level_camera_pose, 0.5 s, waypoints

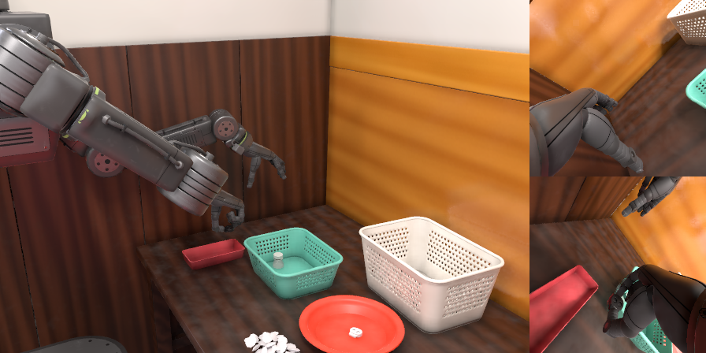R -91 531 1141, 6 99 -9, 82 0 57, 13, tips 14 19 91, 15 53 92, 5 37 59, -8 34 53, -18 34 48. L 0 460 1307, 10 99 7, -91 12 -40, 81, tips 13 10 103, 18 -89 104, 3 -90 105, -11 -90 102, -24 -88 86. Camera 631, 0 33 95, 100 1 0
R477633535506599491582500557013t500500500i500500500m500500500r500500500l500500500 L500615577510599507409512460081t500500500i500500500m500500500r500500500l500500500

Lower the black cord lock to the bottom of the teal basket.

R510629522507599492574500567012t500501499i500499499 L500615577509599508409512460081
